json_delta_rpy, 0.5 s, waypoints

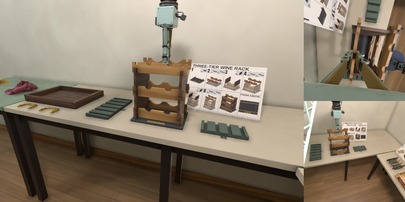R 923 -306 301, 0 0 -100, -100 -1 0, 11. Base. Camera 80 -531 377, 89 32 -33, 34 -94 1

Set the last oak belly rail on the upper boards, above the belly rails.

{"arm": {"position": {"x": -0.1, "y": -0.1, "z": -12.5}, "rotation": {"roll": 0.0, "pitch": -0.1, "yaw": 0.0}, "grip": 0.18}, "base": {"forward": 0.1, "left": 0.1, "turn_left": 0.0}}
